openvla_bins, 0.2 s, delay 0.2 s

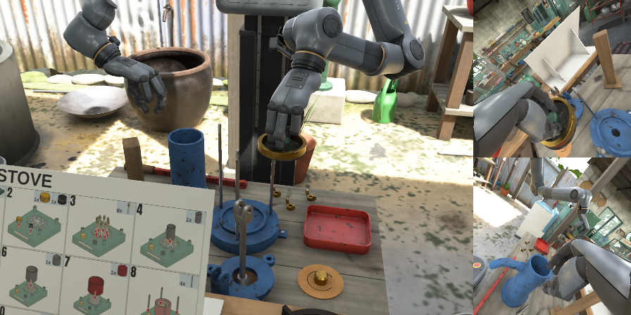R -202 -121 1043, 23 88 42, 90 -3 -43, 23, tips 17 27 124, 25 67 124, 6 66 124, -13 40 66. L 88 -36 849, -2 87 49, 47 -42 78, 19, tips 17 -29 124, 25 -63 125, 6 -66 125, -14 -43 56. Base. Camera 685, 0 -86 -51

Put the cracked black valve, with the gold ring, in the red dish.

128 128 128 128 128 128 61 128 128 128 128 128 128 128 128 128 128 128 128 147 147 147 128 154 144 11 128 128 128 128 128 128 128 128 128 128 128 128 128 128 128
